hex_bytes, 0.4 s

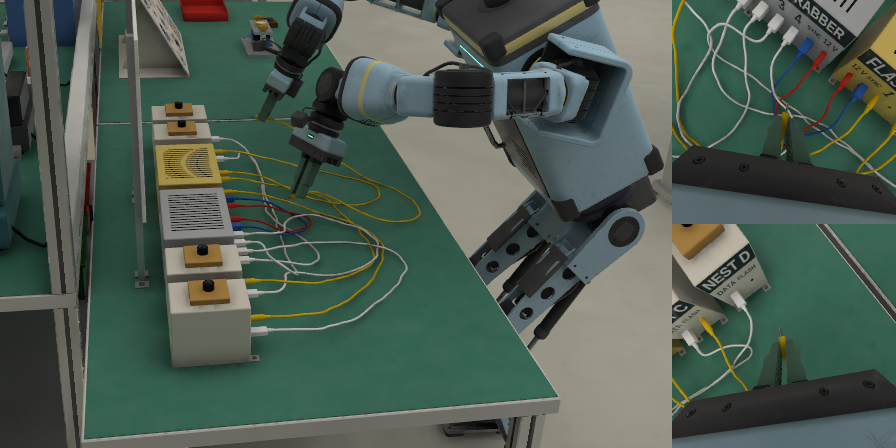R -128 779 2089, -41 91 9, 21 0 98, 8. L -34 781 1686, -33 90 -26, -60 1 80, 8. Base. Camera 868, 2 45 89, 100 -5 0

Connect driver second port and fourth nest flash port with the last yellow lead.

A167D792491F7F75B6FF2841CB280A70A8039F8FF7800800800
